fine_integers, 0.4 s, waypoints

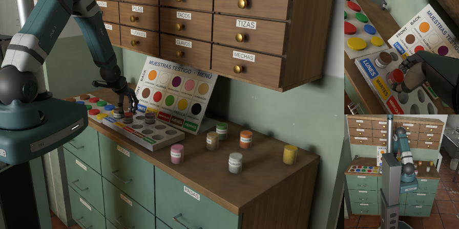R 48 526 922, -1 1 -100, 1 100 1, 50, tips 15 14 124, 21 79 125, 4 79 125. Base. Camera 893 -644 1500, -44 81 -38, 88 47 0
4758,52639,92250,-195,-31364,-130,4970,1505,1440,12419,2091,7904,12540,408,7916,12477,0,0,0

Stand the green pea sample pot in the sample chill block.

9070,53676,95914,-2958,-30450,-734,5398,1504,1226,12419,2107,8126,12541,408,8138,12477,23,1,4
